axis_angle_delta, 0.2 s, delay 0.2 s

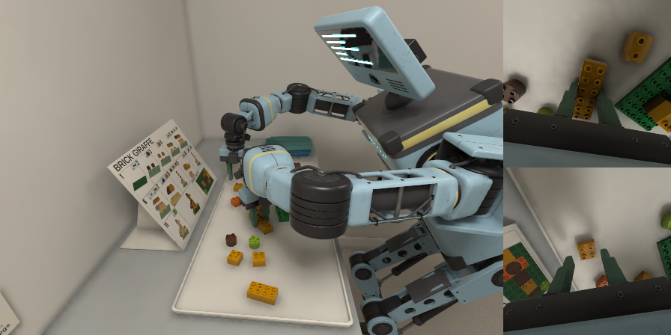R 622 -101 60, 1 0 -100, -99 11 -1, 44. L 519 106 23, -1 -1 -100, -79 -61 1, 31. Base. Camera 441 766 531, 13 -89 -44, -99 -12 -5

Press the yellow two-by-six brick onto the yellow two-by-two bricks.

left position: -1.1 -1.4 3.7; rotation: 0.00 0.02 -1.00 3.5; gripper: 2.0
base: 0.0 0.0 0.0
